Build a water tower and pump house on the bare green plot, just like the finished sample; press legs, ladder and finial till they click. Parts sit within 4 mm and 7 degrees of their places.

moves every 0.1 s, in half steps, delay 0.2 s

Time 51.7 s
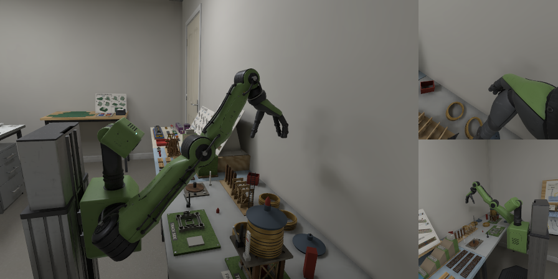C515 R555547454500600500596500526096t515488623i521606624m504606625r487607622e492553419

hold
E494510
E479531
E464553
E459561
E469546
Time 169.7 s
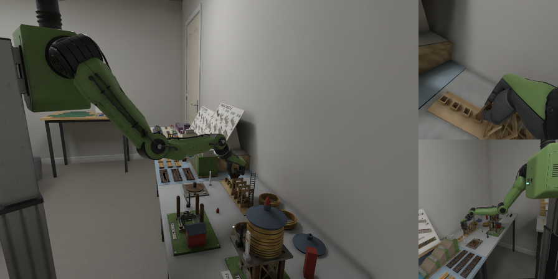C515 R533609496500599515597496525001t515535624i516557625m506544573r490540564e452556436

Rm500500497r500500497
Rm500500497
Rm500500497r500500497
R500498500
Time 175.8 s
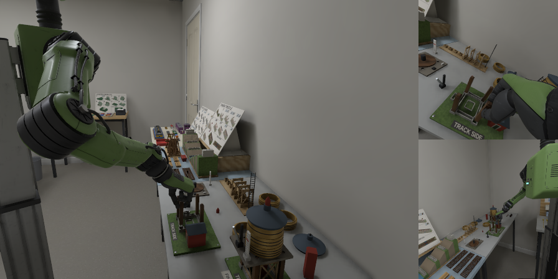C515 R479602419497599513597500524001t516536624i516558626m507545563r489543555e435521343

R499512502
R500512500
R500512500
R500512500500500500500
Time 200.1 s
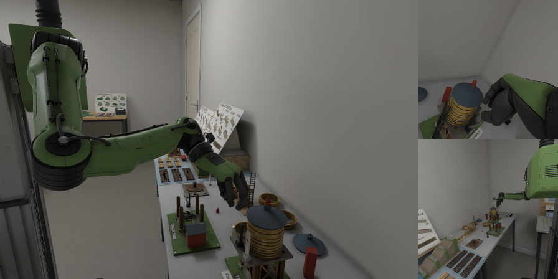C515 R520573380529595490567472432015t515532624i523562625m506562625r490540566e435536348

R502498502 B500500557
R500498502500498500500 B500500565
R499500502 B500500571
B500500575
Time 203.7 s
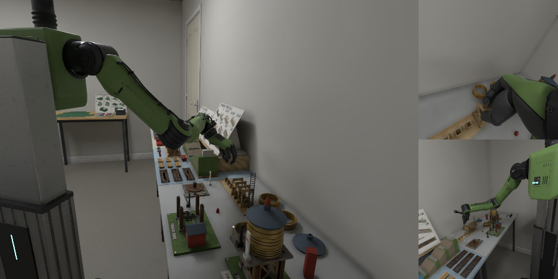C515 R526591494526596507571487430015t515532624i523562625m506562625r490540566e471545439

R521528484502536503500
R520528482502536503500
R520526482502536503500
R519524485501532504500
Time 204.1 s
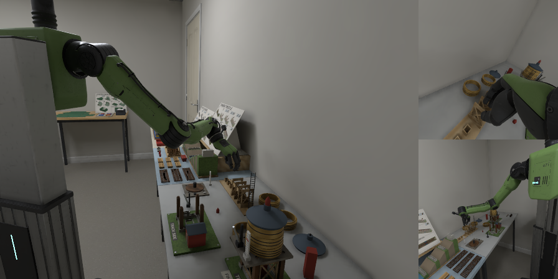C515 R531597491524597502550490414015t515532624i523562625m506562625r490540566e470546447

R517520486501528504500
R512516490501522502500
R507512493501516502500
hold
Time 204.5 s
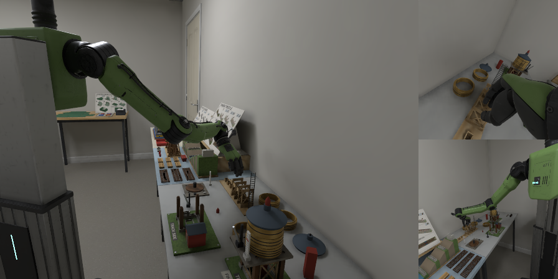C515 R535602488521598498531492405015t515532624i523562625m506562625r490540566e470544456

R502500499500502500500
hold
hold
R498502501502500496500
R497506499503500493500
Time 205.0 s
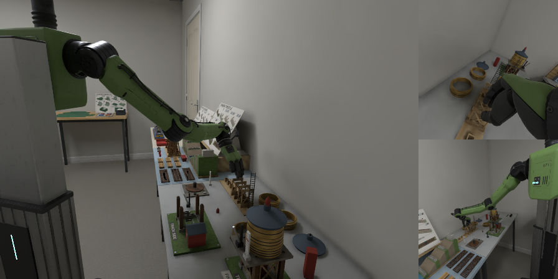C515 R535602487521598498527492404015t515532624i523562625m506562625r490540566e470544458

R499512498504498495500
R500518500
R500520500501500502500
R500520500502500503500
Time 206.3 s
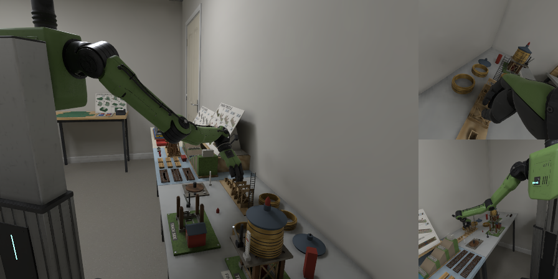C515 R535607487523597501528495404005t515537625i523558625m506557625r490540566e469545457

Rt500500499m500501500
Rt500506498i500499499m500499499r500500499
Rt501511496i499498498m500497498r500500497
Rt501513496i499497498m500495498
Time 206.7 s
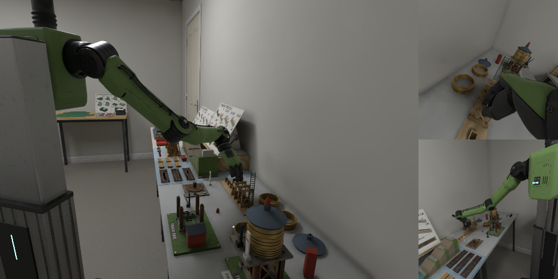C515 R535607487523597501528495404002t515538625i524555626m506555625r490540566e469545458

Rt501511496i499495498r500500497
Rm499495498r500500497
Rr500500497
Rt500510497r500500497
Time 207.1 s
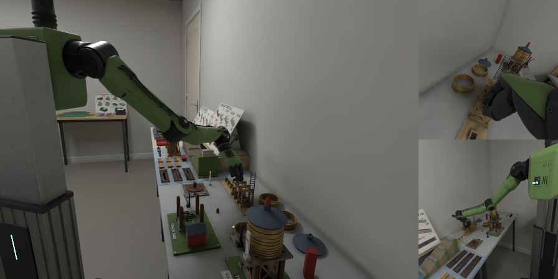C515 R535607487523597501528495404000t516541624i524556625m507555625r490540563e469545458

hold
Rt501510497r500501497
hold
Rr500498499
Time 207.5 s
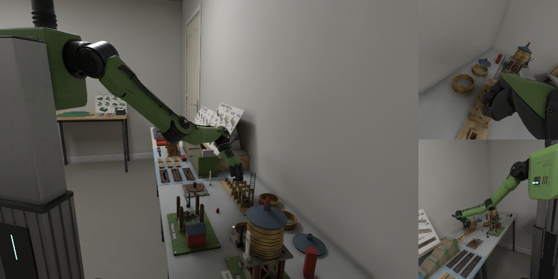C515 R535607487523597501528495404000t515540624i524555625m506555625r490541559e469545458

Rr500498500
hold
Rr500499501
hold
Rr500499501
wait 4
R500496500
R500484500e501484502
R500466500e500466500
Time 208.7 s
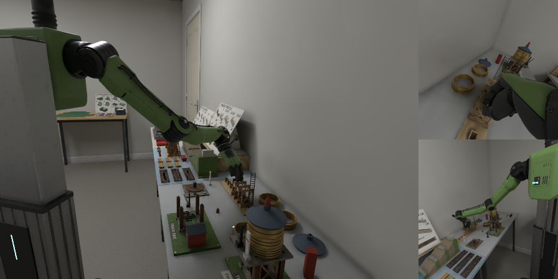C515 R535607487523597501528495404000t515540624i524555625m506555625r490538559e469545458

R499452498e500454500
R497444499e501454497
R499446498e502454499
R499450498e502454499
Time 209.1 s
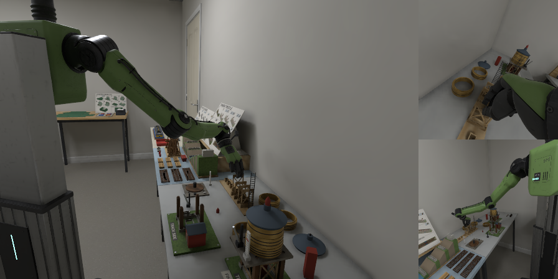C515 R535598488523597501528495404000t515540624i524555625m506555625r490538559e469536457

R499454498e500454500
R499462498e499456503
R499478498e498468504
Re499488503
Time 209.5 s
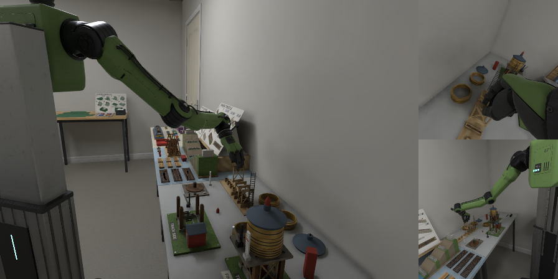C515 R535589488523597501528494404000t515540624i524555625m506555625r490538559e469526457

hold
hold
hold
hold
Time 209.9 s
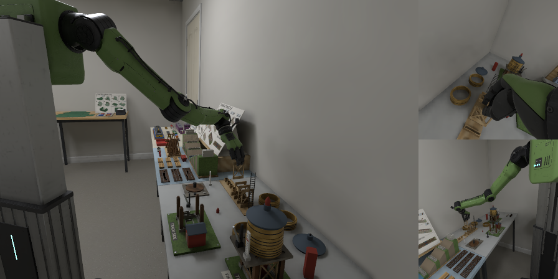C515 R535588487522597501528495404000t515540624i524555625m506555625r490538559e469525458

R478504495498498497500
R455512489498496494500
R431524478498492494500
R418530470498492494500
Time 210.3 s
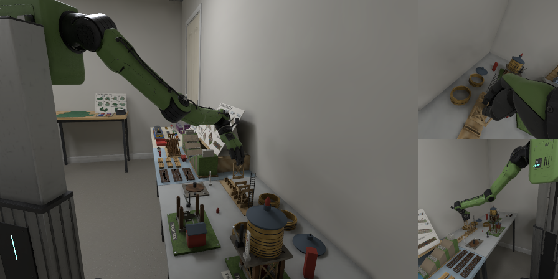C515 R532588487524597501529494404000t515540624i524555625m506555625r490538559e467528453

R417534461498494497500
R429534461
R448530467498498501500
R464524478498500504500
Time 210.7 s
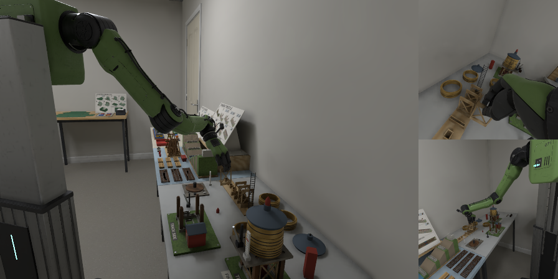C515 R516594480527596501533492406000t515540624i524555625m506555625r490538559e461534439

R482514490
hold
hold
R500500500
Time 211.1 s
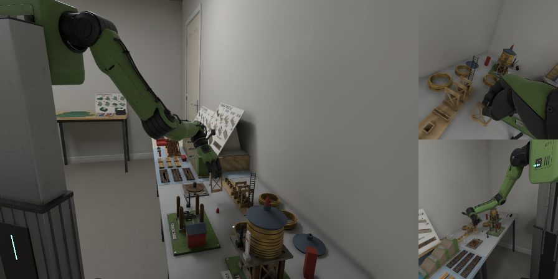C515 R510599476526597500533491406000t515540624i524555625m506555625r490538559e458535435

hold
B500500495
B500500482
B500500467
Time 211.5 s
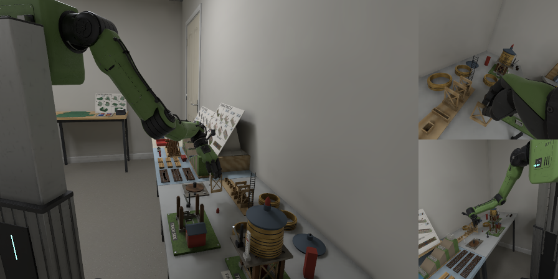C515 R510599475526597500533491406000t515540624i524555625m506555625r490538559e458535435

R501500497500500500500 B500500461
B500500468
hold
R498498504
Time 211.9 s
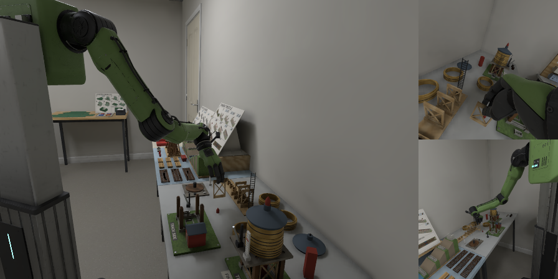C515 R513599459526597497523491403000t515540624i524555625m506555625r490538559e458535426

hold
hold
hold
hold
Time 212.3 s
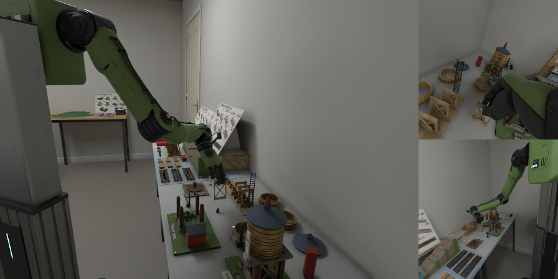C515 R513599460526597497523491403000t515540624i524555625m506555625r490538559e458535426

R481498492502498499500
R459496487502496499500
R437496477502494499500
R425496468503494500500
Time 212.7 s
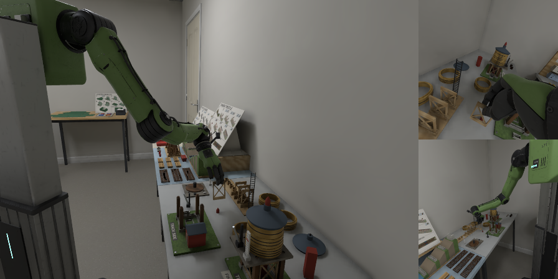C515 R509598459526596498525491404000t515540624i524555625m506555625r490538559e456536422

R417500462
R416502460503498503500
R423506462501498507500
R434510466499498508500
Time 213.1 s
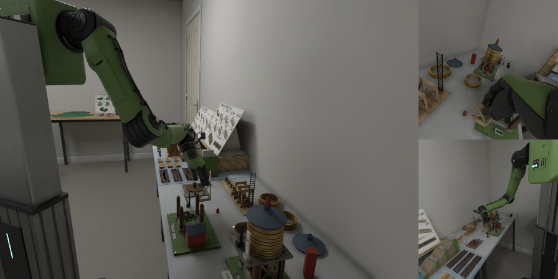C515 R492598451526597501528494404000t515540624i524555625m506555625r490538559e449536409

R452512472498500507500
R468510477
R484506487498500504500
R495504497
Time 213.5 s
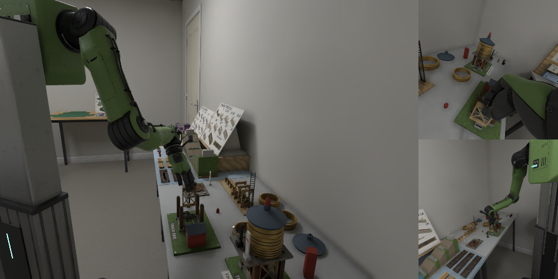C515 R482600445522598501529494404000t515540624i524555625m506555625r490538559e444535402

hold
hold
hold
hold
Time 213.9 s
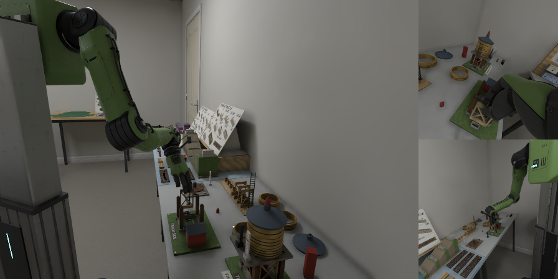C515 R481600444521598500529494405000t515540624i524555625m506555625r490538559e443535402

R503500487499500498500
R505502478497500497500
R506504472497500497500
R507506477
R504510486
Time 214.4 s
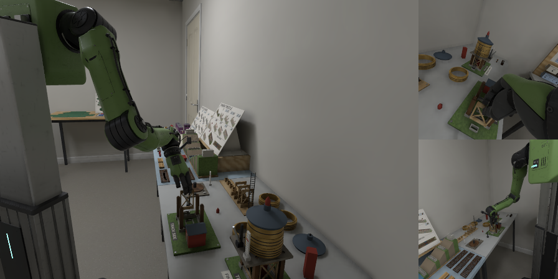C515 R481601441522598499529492405000t515540624i524555625m506555625r490538559e444534399

R502512493
R502512499
R500512500
R500512500501502502500
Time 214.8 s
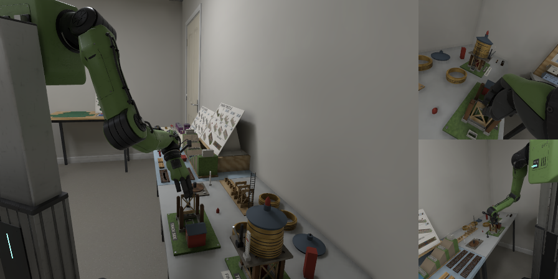C515 R482603439522597499529492405000t515540624i524555625m506555625r490538559e443534398

R500510500
hold
hold
hold
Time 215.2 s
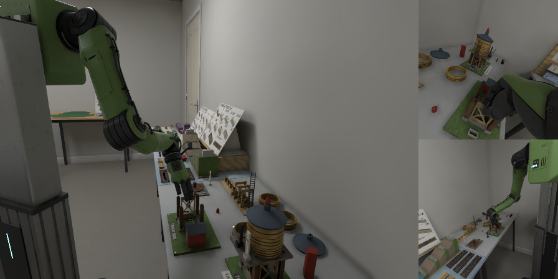C515 R483605439522598499528493404000t515540624i524555625m506555625r490538559e443534399

R500504500
R500510500
R500510500501500502500
R500508500
hold
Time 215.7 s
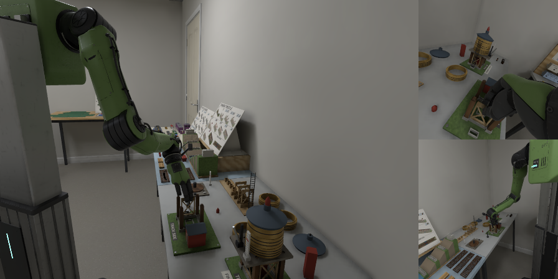C515 R483607439521598499528493404000t515540624i524555625m506555625r490538559e443535400

R500502500
hold
hold
Rt500505498i500498499m500498499
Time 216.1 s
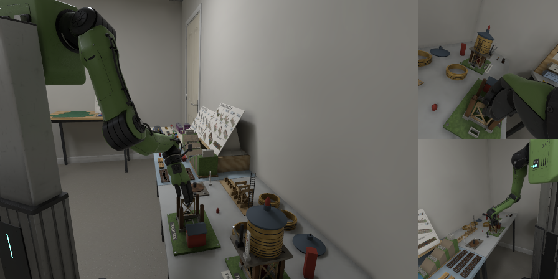C515 R483607439521598499528493404000t515540624i524556625m506555625r490538559e443535400

Rt501500500i500499500m500499500
Rt500498500i500502500m500502500
Rt500497500i500503500m500503500
Rt500497500i500504500m500504500
Rt500494500i500505500m500504500r500500502
Ri500502500m500503500r500501504
Ri500501500r500501504
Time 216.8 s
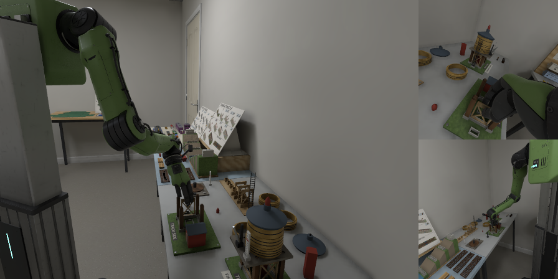C515 R483607439521598499528493404009t516535625i524560625m506559625r490538559e442535400

Rr500502504
Rr500501503
Rr500501503
Rt499500500
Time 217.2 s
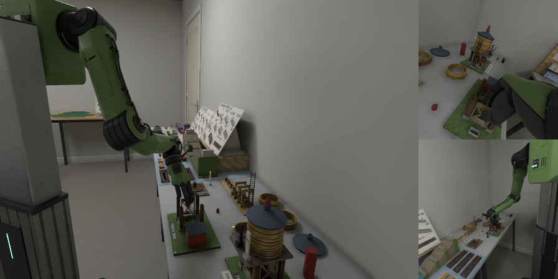C515 R483607439521598499528493404014t516532625i524561625m506561625r490540564e442535400

R500494500
R500484500499500498500
R500472500497500497500
R498464501497498497500
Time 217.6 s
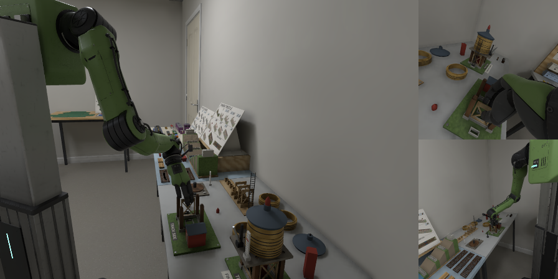C515 R483606439521598499528493404014t515532625i524561625m506561625r490540566e443534399

R498464501497498497500
R499466498497498497500
R500474500497498497500
R500486500
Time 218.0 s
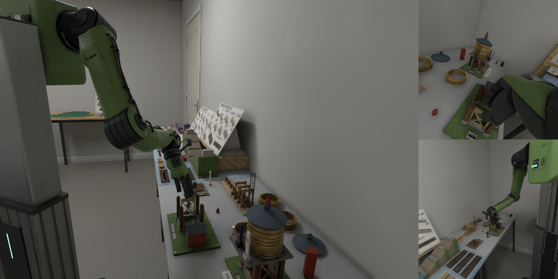C515 R482598439524597497529490405014t515532625i524561625m506561625r490540566e445532397

hold
hold
hold
Rt500495501i499507502m500497498
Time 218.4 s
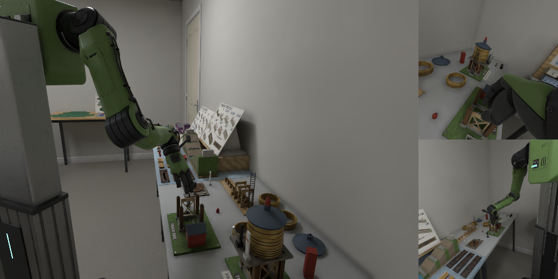C515 R482597439525597497530489405014t515532625i524561625m506561625r490540566e445532397

Rt500482502i498521503m499486485
Rt500467501i497534501m499481466
Rt500464498i494534497m500488458
Rt501474496i494522495m501498468
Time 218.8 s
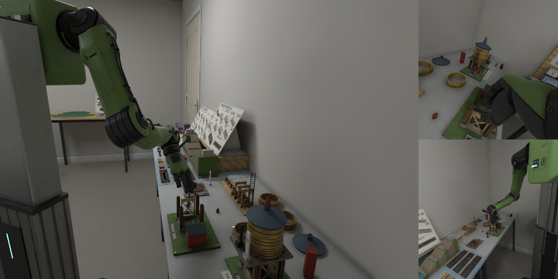C515 R482597438525597497530489405036t515514627i522583628m505546607r490540566e445532397

Ri495510497
hold
hold
hold
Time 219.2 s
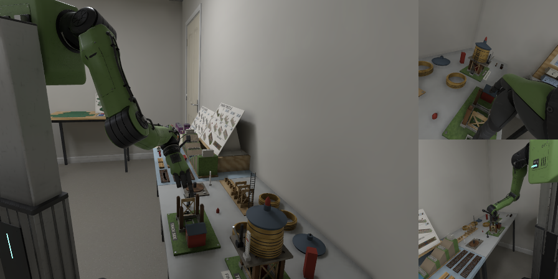C515 R482597438525597497530489405071t515488623i516605624m506544575r490540566e445532397

hold
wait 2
R500498516503494503500t500512502i500488502
R498496533504488507500t500517502i500483502
R496496549504480512500t500515501i500485501
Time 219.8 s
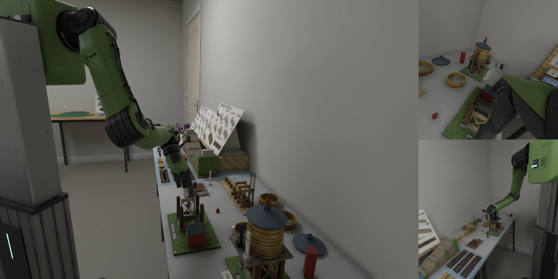C515 R482596441523597499533491406061t516495624i515598625m506544575r490540566e445532397

R497496562505474516500t499510500i499489500
R497496572507468518500t499510500i499489500
R498498577507466518500t500512500i500489500
R498500577507466518500t500510500i500489500
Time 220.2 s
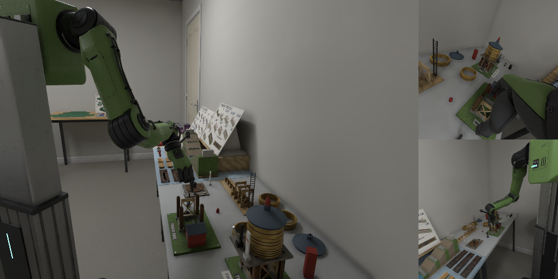C515 R482596452513599505549498413039t515509625i515583626m506544575r490540566e446535402

R498500577505468516500t500509500i500495500
R498500579507466515500t500499499i500497499
R498500579507466515500t501504499i501492499m500500498r500500498
R496500581504466515500t500501500i500498500m500500499r500500499
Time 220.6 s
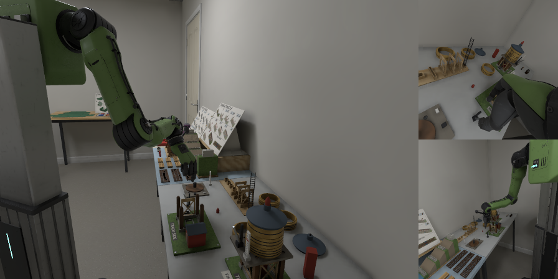C515 R480596471497599511571510430025t515518624i515573625m506544574r490540566e445539411

R496502581504466515500t500506500i500496500
R497502582503464513500t500501500i500502500m500500501r500500501
R496502583504464512500i500502500
R496502583504464512500
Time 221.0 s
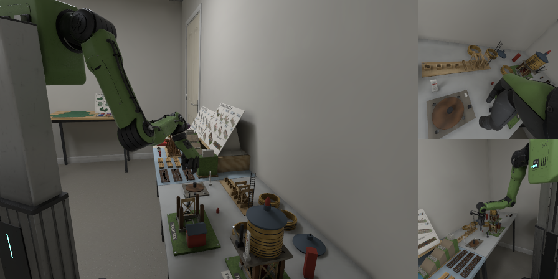C515 R479596488484598511585519450019t515522624i516570625m506543574r490540566e444543423

R493502583503464510500
R495502579503466510500
R496502571504470507500
R496502552502478506500
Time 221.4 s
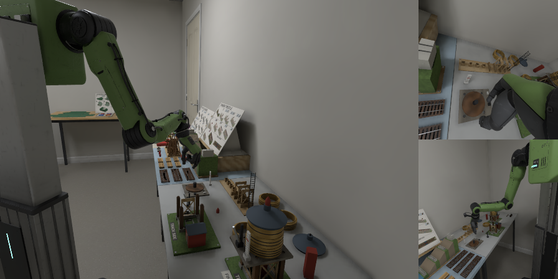C515 R478596503475596508592527471021t515522624i515572625m506543574r490540566e442545436

R496500537501484504500
R498500520501492502500
hold
hold
